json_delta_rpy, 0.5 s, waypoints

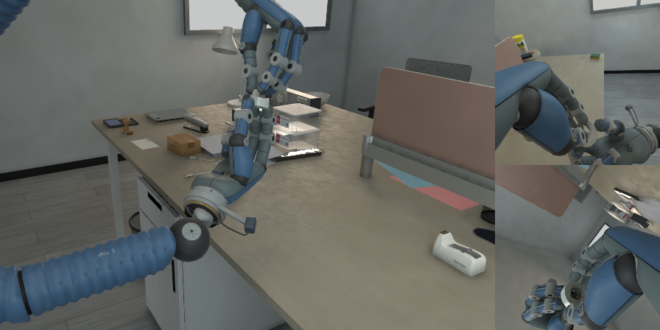R 775 350 383, 7 40 91, 17 90 -41, 44, tips 24 39 198, 43 109 200, 11 108 199, -19 69 90. L 782 373 438, -12 -36 -92, -93 36 -2, 8, tips 27 -58 198, 41 -91 200, 11 -92 200, -19 -69 91. Camera 968 -557 625, -21 91 -37, 97 23 2

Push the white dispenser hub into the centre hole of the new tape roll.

{"right": {"position": {"x": 0.7, "y": 1.4, "z": 2.3}, "rotation": {"roll": 0.1, "pitch": -0.1, "yaw": 0.2}, "grip": 0.19, "thumb": {"thumb_x": 4.1, "thumb_y": 27.3, "thumb_z": -6.7}, "index": {"index_x": -2.3, "index_y": -14.3, "index_z": -3.4}, "middle": {"middle_x": -0.2, "middle_y": -11.8, "middle_z": -3.8}, "ring": {"ring_x": 0.0, "ring_y": -0.9, "ring_z": 0.9}}, "left": {"position": {"x": 0.5, "y": 2.0, "z": 4.3}, "rotation": {"roll": -0.1, "pitch": 0.1, "yaw": 0.0}, "grip": 0.00, "thumb": {"thumb_x": -0.3, "thumb_y": -8.0, "thumb_z": -2.2}, "index": {"index_x": -0.4, "index_y": 2.8, "index_z": -1.1}, "middle": {"middle_x": -0.1, "middle_y": 6.7, "middle_z": -3.0}, "ring": {"ring_x": 0.0, "ring_y": 0.4, "ring_z": 0.5}}}
